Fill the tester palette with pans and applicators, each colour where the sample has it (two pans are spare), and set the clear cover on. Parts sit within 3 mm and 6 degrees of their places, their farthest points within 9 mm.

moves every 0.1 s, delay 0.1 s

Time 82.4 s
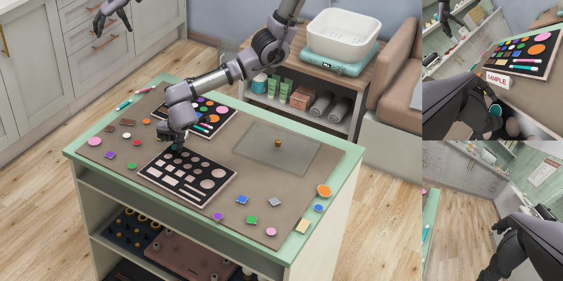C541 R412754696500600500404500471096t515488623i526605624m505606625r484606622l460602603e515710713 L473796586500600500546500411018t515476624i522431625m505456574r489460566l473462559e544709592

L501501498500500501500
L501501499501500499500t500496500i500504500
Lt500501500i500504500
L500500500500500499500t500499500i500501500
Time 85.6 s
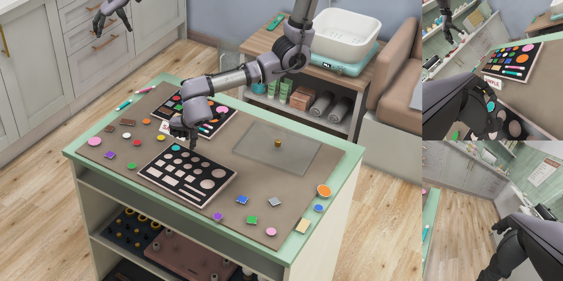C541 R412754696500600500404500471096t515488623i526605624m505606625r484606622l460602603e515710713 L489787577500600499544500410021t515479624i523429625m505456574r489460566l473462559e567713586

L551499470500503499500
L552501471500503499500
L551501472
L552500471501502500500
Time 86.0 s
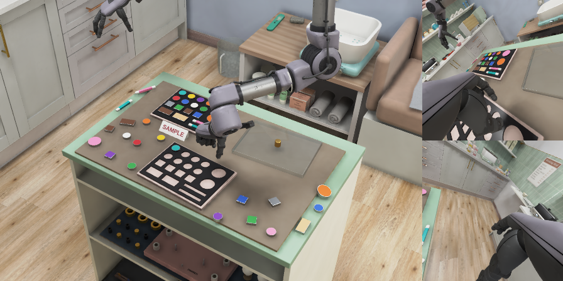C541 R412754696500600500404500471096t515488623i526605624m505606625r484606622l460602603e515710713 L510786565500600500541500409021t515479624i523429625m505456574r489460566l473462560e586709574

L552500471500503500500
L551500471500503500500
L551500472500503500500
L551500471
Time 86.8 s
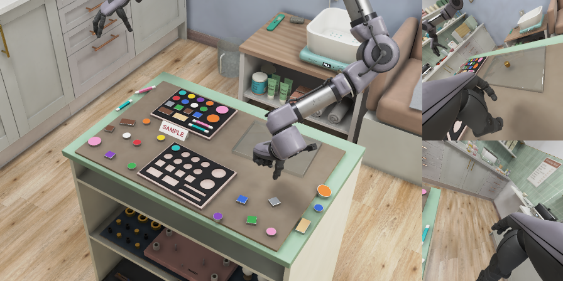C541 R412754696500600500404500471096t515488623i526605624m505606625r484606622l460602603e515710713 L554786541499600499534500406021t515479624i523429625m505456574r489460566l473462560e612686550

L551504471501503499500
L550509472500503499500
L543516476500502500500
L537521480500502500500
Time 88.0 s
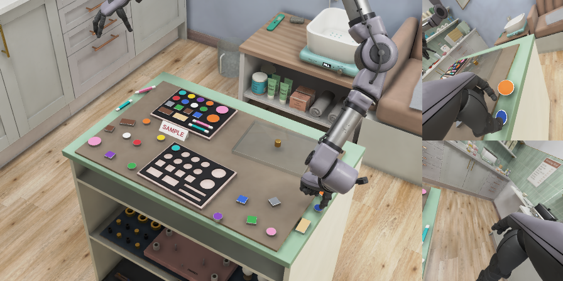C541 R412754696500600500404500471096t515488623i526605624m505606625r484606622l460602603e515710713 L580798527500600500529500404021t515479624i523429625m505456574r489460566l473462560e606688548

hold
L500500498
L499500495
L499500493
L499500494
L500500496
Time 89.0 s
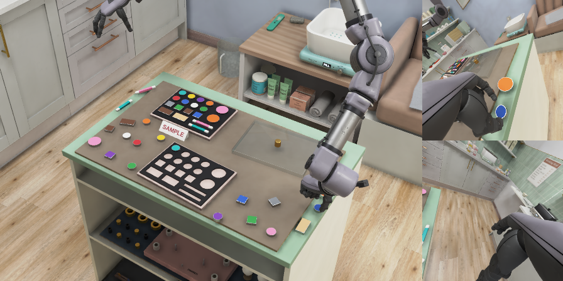C541 R412754696500600500404500471096t515488623i526605624m505606625r484606622l460602603e515710713 L580798524500600500529500404021t515479624i523429625m505456574r489460566l473462560e603689547

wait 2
L500503500
L500507500
L500510500
L500510500t501499500i500501500
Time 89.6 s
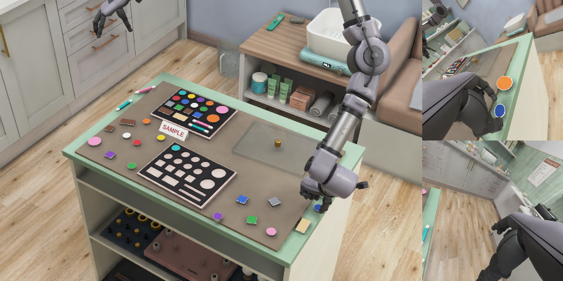C541 R412754696500600500404500471096t515488623i526605624m505606625r484606622l460602603e515710713 L580801524500600500529500404021t515479624i523429625m505456574r489460566l473462560e600691548

L500508500t501495500i500504500
L499506501
Lt500496500i500504500
Lt500497500i500504500
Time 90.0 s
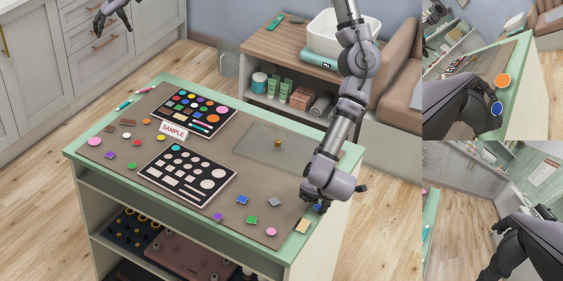C541 R412754696500600500404500471096t515488623i526605624m505606625r484606622l460602603e515710713 L580803524500600500529500404014t516474624i522433625m505456574r489460566l473462560e596693549

L501500499t500497500i500504500
Lt500501500i500501500
Lt500496499i500504499m500500499r500500499l500500499
Lt500494498i499506498m500500497r500500497l500500497
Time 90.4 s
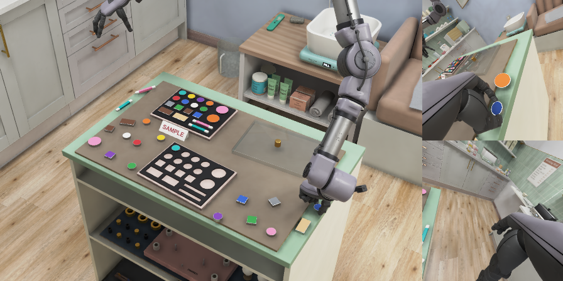C541 R412754696500600500404500471096t515488623i526605624m505606625r484606622l460602603e515710713 L580803524500600500529500404013t515474624i522434626m505456574r489460565l473462559e596693549

L500497500t500492498i499507498
L500493500t501493499m500500497r500500497l500500498
L498485500m500500497r500500497l500500498
L492478503m500500497l500500498
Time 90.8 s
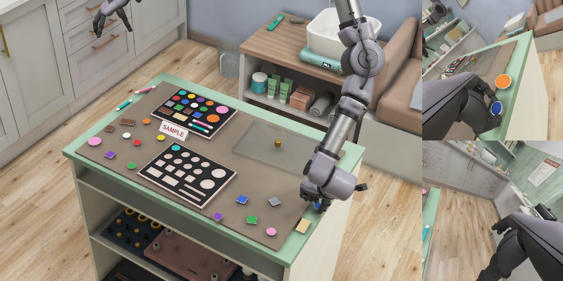C541 R412754696500600500404500471096t515488623i526605624m505606625r484606622l460602603e515710713 L580800524500600500529500404012t515472624i522435625m505456570r489460561l473462556e601691548

L480473509500499500500m500500497r500500497l500500498
L467472515500498500500
L457477521m500500497r500499498l500499498
L452484523501498501500
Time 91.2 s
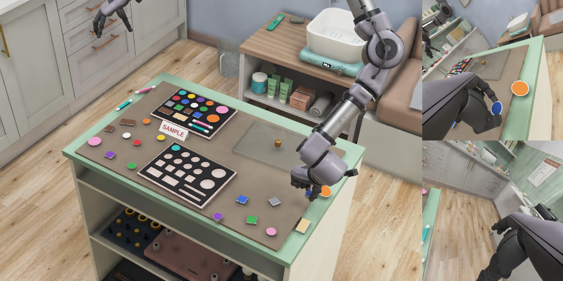C541 R412754696500600500404500471096t515488623i526605624m505606625r484606622l460602603e515710713 L568789529501600499531499405012t515472624i522435625m505456566r488460558l473462554e610683546

L449490524501497501500
L448494523500497501500m500499499r500499499l500499499
L448497523500497500500
L448499524500497500500
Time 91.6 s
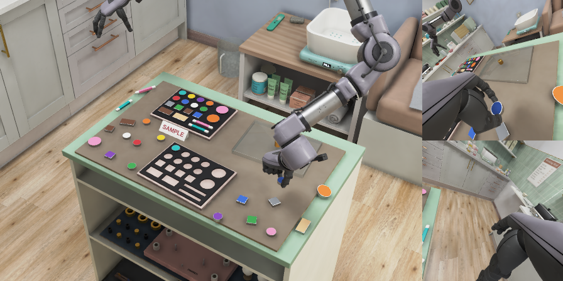C541 R412754696500600500404500471096t515488623i526605624m505606625r484606622l460602603e515710713 L547786538500600500535500406012t515472624i522435625m505455564r488458557l472461552e606690550

L448499524
L449500523500498501500
L448500523500497501500
L449500523500497500500
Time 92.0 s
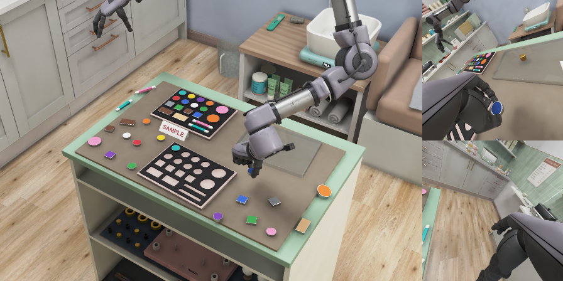C541 R412754696500600500404500471096t515488623i526605624m505606625r484606622l460602603e515710713 L526786548500600500538500407012t515472624i522435625m505455564r488458557l472460552e594701560

L448500523500498500500
L449500523500498500500
L450500523500497500500
L449500523
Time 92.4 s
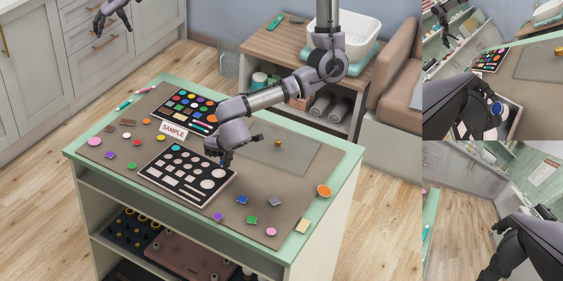C541 R412754696500600500404500471096t515488623i526605624m505606625r484606622l460602603e515710713 L502786558500600500542500409012t515472624i522435625m505455564r488458557l472460552e577709570

L448500523500498500500
L449501523499498500500
L451506523499497500500
L454511521
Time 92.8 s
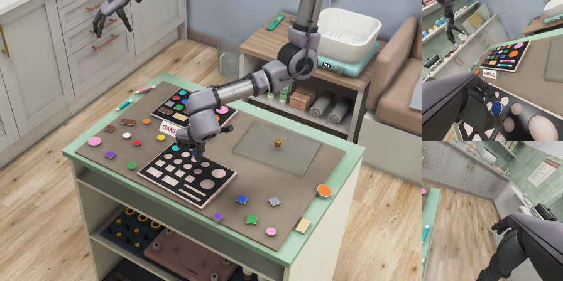C541 R412754696500600500404500471096t515488623i526605624m505606625r484606622l460602603e515710713 L484787566500600500544500410012t515472624i522435625m505455564r488458557l472460552e556710579

L467514515500498500500
L480516509
L493514504
L497510501t502494499
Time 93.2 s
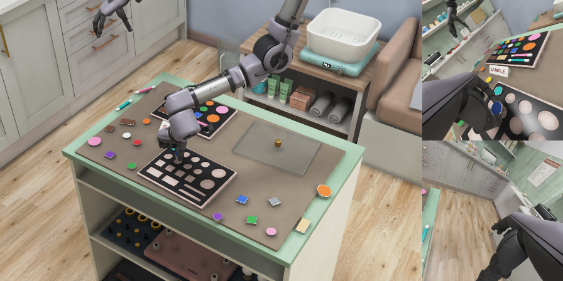C541 R412754696500600500404500471096t515488623i526605624m505606625r484606622l460602603e515710713 L474793571501600500546500411012t515472624i522435625m505455564r488458557l472460552e543707582

L499505499
L501503500
L501502500
hold
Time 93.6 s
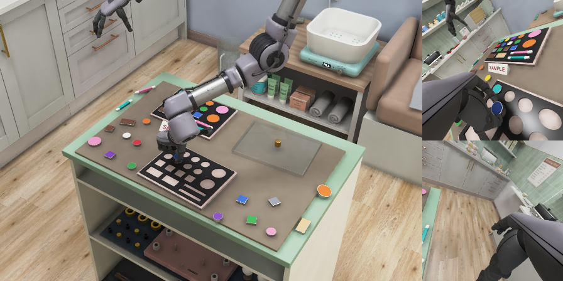C541 R412754696500600500404500471096t515488623i526605624m505606625r484606622l460602603e515710713 L474795571500600500546500411013t515473624i522435625m505455564r488458557l472460552e542706582

hold
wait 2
L499501499
L499502499500500501500
L499503499
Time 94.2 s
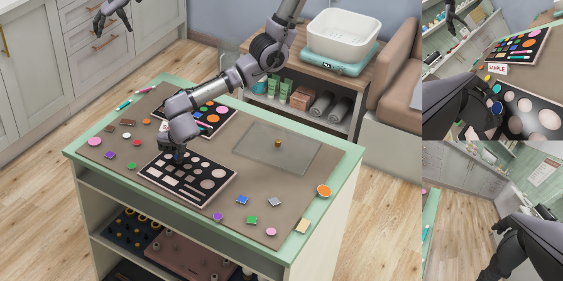C541 R412754696500600500404500471096t515488623i526605624m505606625r484606622l460602603e515710713 L474795570500600500546500411013t515473624i522435625m505455564r488458557l472460552e541706581

L500504499t501495499i499505499
L500503500t500498500i500502500
L500502500t500501500i500499500
hold
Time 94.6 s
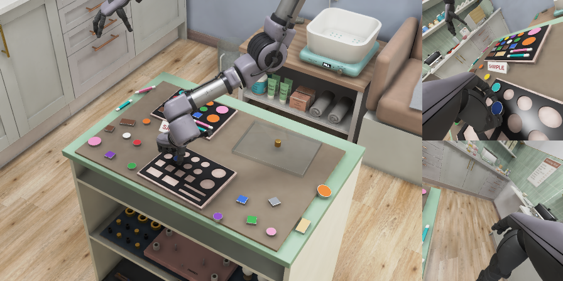C541 R412754696500600500404500471096t515488623i526605624m505606625r484606622l460602603e515710713 L474797570499600500546500411013t515473625i522434626m505455564r488458557l472460552e540706581

Lt500501500i500499500
L500500500t500502500i500499500
Lt500503500i500498500
hold
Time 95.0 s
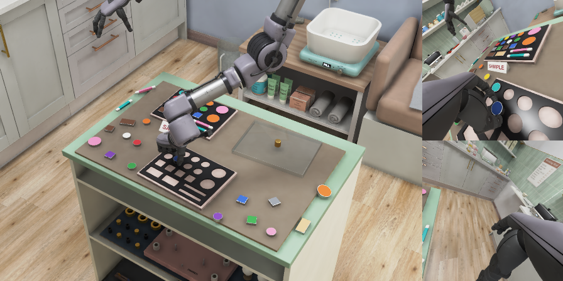C541 R412754696500600500404500471096t515488623i526605624m505606625r484606622l460602603e515710713 L474797570499600500546500411016t515475624i522433626m505455564r488458557l472460552e540705581

hold
hold
Li500501500
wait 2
L500495500
L502489499t500501500i500499500
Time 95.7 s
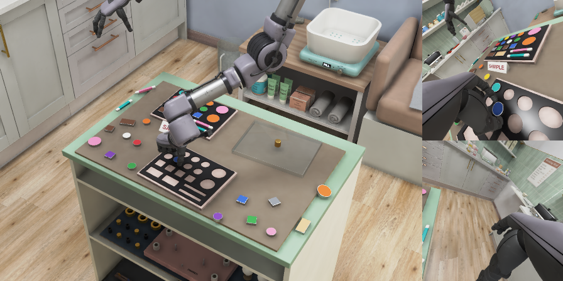C541 R412754696500600500404500471096t515488623i526605624m505606625r484606622l460602603e515710713 L474797570499600500546500411018t515476624i522432625m505455564r488458557l472460552e541706581

L510483498500502500500t500505500i500495500m500501504r500501503l500501503
L520479495500504501500t500508500i501491500m500500506r500501505l500501504
L535481491501506502500t500509500i501490500m500500506r500502506l500501505
L548486488502508502500m500500505r500501505l500501504
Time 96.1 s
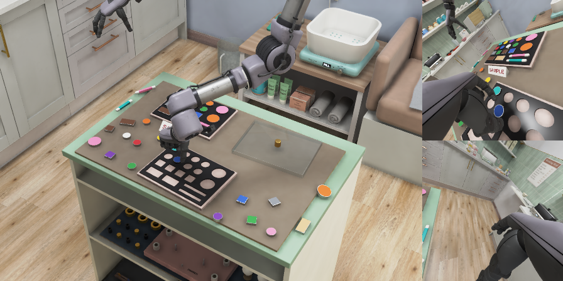C541 R412754696500600500404500471096t515488623i526605624m505606625r484606622l460602603e515710713 L479789569498600500543501409027t515482624i523425626m505456569r489459561l473461555e553710581

L556492486502509502500m500501504r500500504l500501503
L556496486502510503500r500500502
L556499486502510503500i500499500r500500501
L557500486502510503500
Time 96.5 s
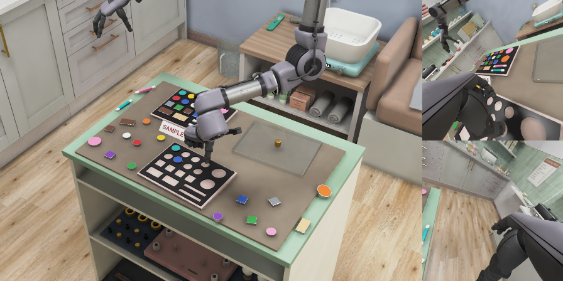C541 R412754696500600500404500471096t515488623i526605624m505606625r484606622l460602603e515710713 L501786564495600502530504405033t515487624i523421626m505457574r489460566l473462559e575710573

L557501485502510503500
L556501485502510503500
L555500486501510503500
L555500487501509504500
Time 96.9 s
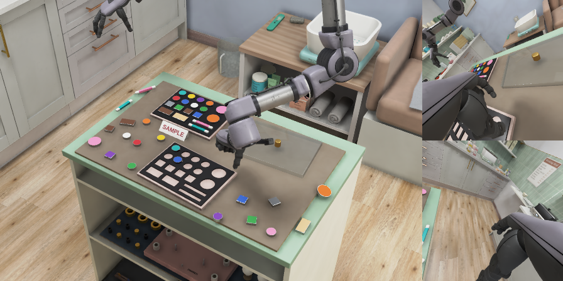C541 R412754696500600500404500471096t515488623i526605624m505606625r484606622l460602603e515710713 L524786558491599505517507402033t515487624i523420625m505457574r489460566l473462559e594703564

L557501486501510504500
L556501485501510503500
L555500485501510503500
L555500486501509503500
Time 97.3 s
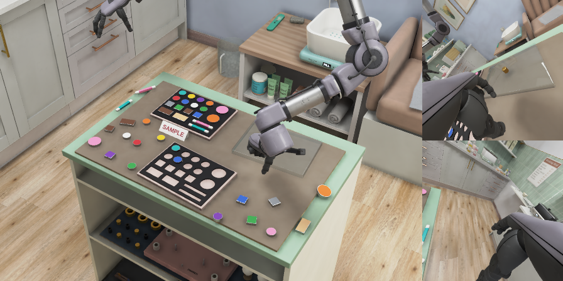C541 R412754696500600500404500471096t515488623i526605624m505606625r484606622l460602603e515710713 L549786552486599508501508400033t515487624i523420625m505457574r489460566l473462559e608692556

L557500486501509504500
L556501486500509504500
L555504486500510504500
L553508487500510503500
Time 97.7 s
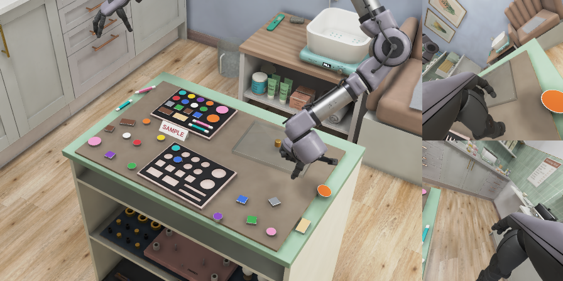C541 R412754696500600500404500471096t515488623i526605624m505606625r484606622l460602603e515710713 L572787547481598511487508401033t515487624i523420625m505457574r489460566l473462559e617681549

L548514488500508503500
L539519490500506502500
L523520494500504502500
L510517498
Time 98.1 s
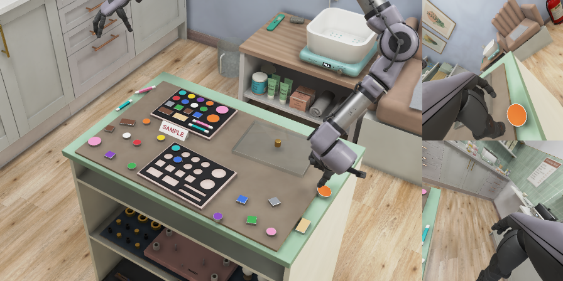C541 R412754696500600500404500471096t515488623i526605624m505606625r484606622l460602603e515710713 L587792543479597513478508403033t515487624i523420625m505457574r489460566l473462559e617683551

L502511500
L500507500
hold
hold
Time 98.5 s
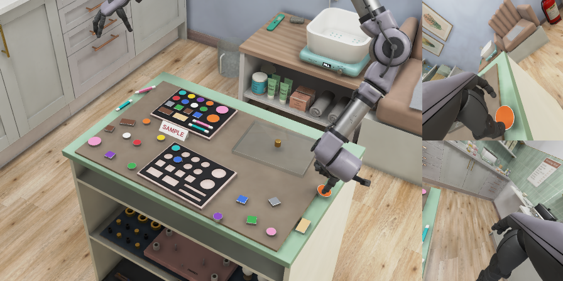C541 R412754696500600500404500471096t515488623i526605624m505606625r484606622l460602603e515710713 L588797543478597513477508403033t515487624i523420625m505457574r489460566l473462559e615686553

hold
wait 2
L500500499501498499500
L500500497501496499500
L500500494502493499500
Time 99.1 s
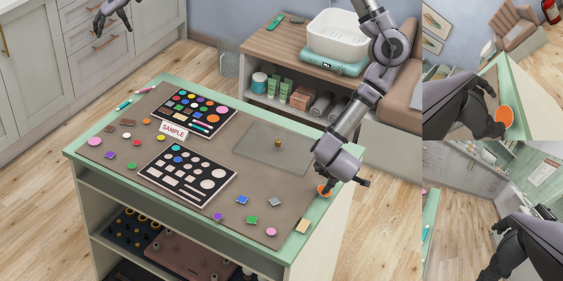C541 R412754696500600500404500471096t515488623i526605624m505606625r484606622l460602603e515710713 L588797543479597513479509403033t515487624i523420625m505457574r489460566l473462559e615686553

L500500493502491499500
L499500494502491499500
L500500495502493499500
L500500497501496499500
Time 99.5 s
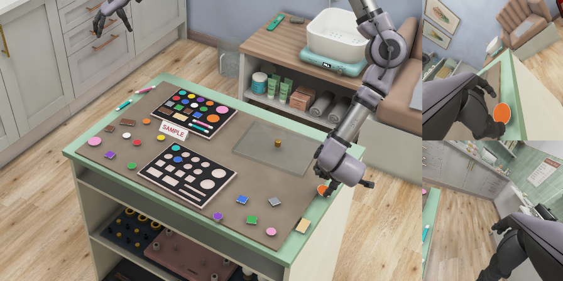C541 R412754696500600500404500471096t515488623i526605624m505606625r484606622l460602603e515710713 L588797540479597513490511401033t515487624i523420625m505457574r489460566l473462559e612687551

L500500498501498499500
hold
hold
hold
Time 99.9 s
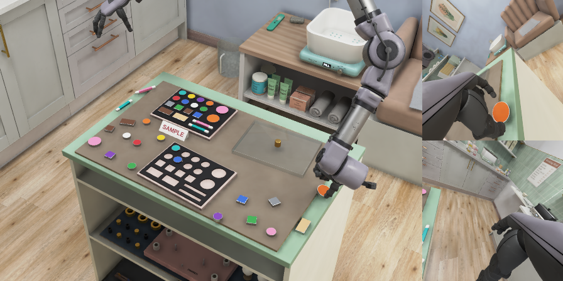C541 R412754696500600500404500471096t515488623i526605624m505606625r484606622l460602603e515710713 L588797539480597514493513401033t515487624i523420625m505457574r489460566l473462559e611687551

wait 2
L499503500
L498506501
L497509501
L497510501t500498500i500502500
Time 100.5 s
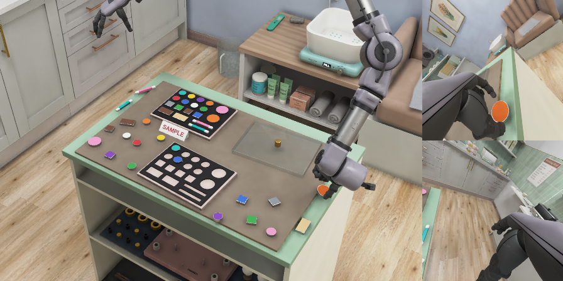C541 R412754696500600500404500471096t515488623i526605624m505606625r484606622l460602603e515710713 L588799540479597514493513401033t515487624i523420625m505457574r489460566l473462559e609689552

L498508501t500495500i500505500
L499505501
L500503501t500496500i500505500
Lt500496500i500505500
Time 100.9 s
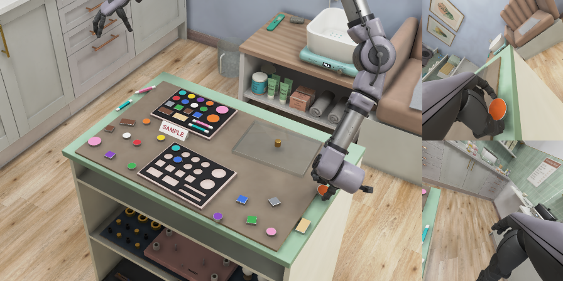C541 R412754696500600500404500471096t515488623i526605624m505606625r484606622l460602603e515710713 L587801540479597514493513401026t515483624i523426626m505457574r489460566l473462559e606692553

Lt500501500i500501500
L500500500t501497499i500503499
Lt501493499i500506499m500500497r500500497l500500498
L500499500
L500496500t500493499i499506499m500500497r500500497l500500497
L499492499t500493499i499507499m500500497r500500497
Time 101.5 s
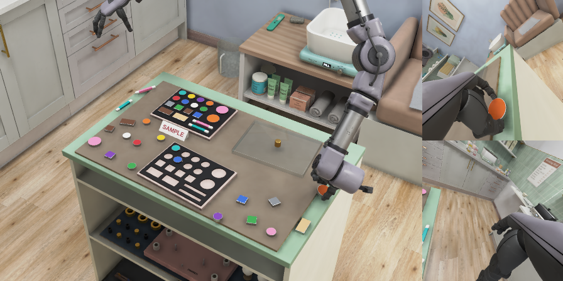C541 R412754696500600500404500471096t515488623i526605624m505606625r484606622l460602603e515710713 L587801540480597514493513401025t515482624i523426625m505457571r489460563l473462557e607691553

L495484499500499500500m500500497l500500498
L489477500500498499500m500500497r500500497l500500498
L474473502500495498500
L458474504500493497500t502493500m500500497r500499498l500499498
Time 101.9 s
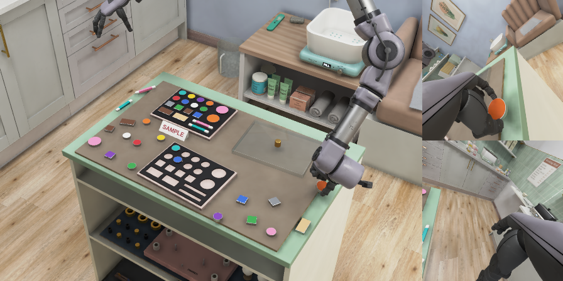C541 R412754696500600500404500471096t515488623i526605624m505606625r484606622l460602603e515710713 L584794540481597513495512401025t514481624i523427625m505457567r489460560l473462555e614684549

L445480504500491497500
L442488504499490496500
L441493504499490496500m500499499r500499499l500499499
L441496505499490496500
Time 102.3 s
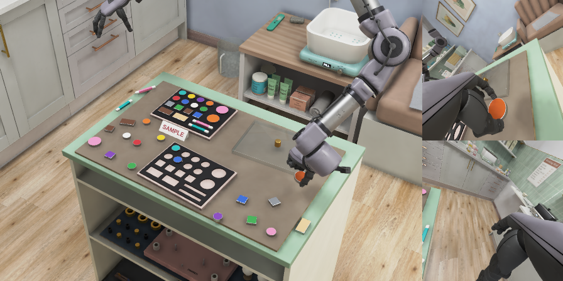C541 R412754696500600500404500471096t515488623i526605624m505606625r484606622l460602603e515710713 L563787541485598510509511401025t515481625i523427626m505457565r488459558l473461553e610685548

L439498504499490496500
L440500504499490495500
L440500504498490495500
L440500504498490496500
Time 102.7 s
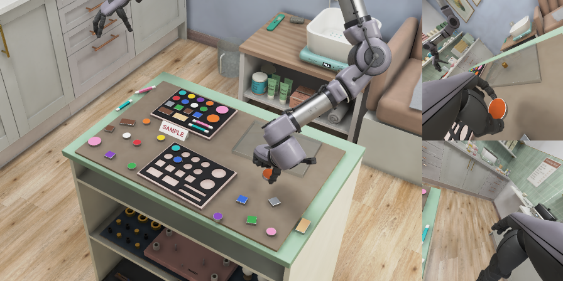C541 R412754696500600500404500471096t515488623i526605624m505606625r484606622l460602603e515710713 L538786543490599507523509403025t515481625i523427626m505456564r488458557l472461552e597696553

L440500504497490496500
L440501504497490496500
L440504505497490496500
L444509504498491496500
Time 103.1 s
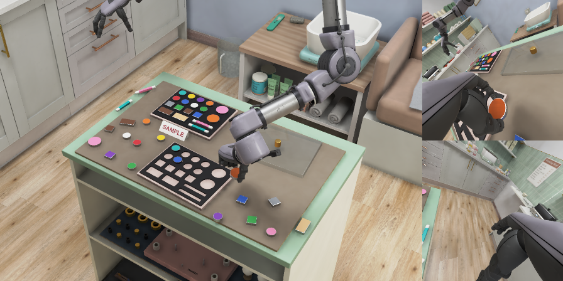C541 R412754696500600500404500471096t515488623i526605624m505606625r484606622l460602603e515710713 L514786544496600503537504407025t515481625i523427626m505456564r488458557l472461552e578704560

L456514503498493496500
L471517502498495498500
L488515501
L497511500499499500500
